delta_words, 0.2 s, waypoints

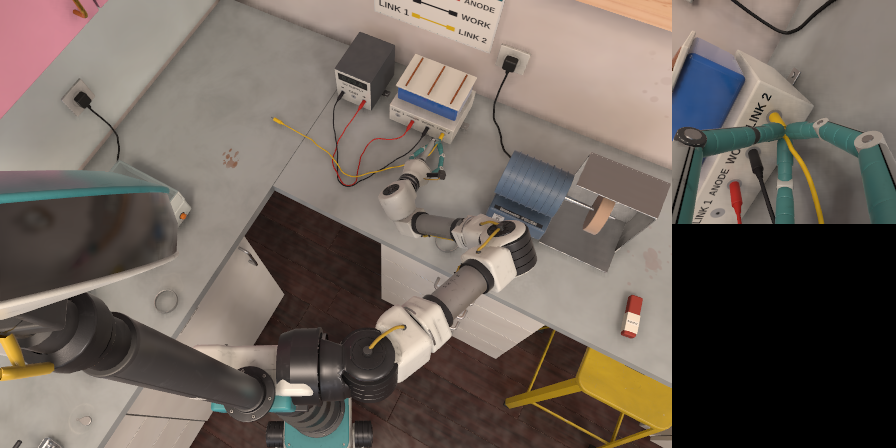R 191 1339 802, 46 38 80, -19 92 -33, 2, tips 0 -6 198, 5 5 200, -7 5 199. Base. Camera 2282, -8 92 38, 100 8 0

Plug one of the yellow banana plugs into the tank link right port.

R left 3 near 3 tipaway 0 open 23t500518493i474483487m525484488 B500500500
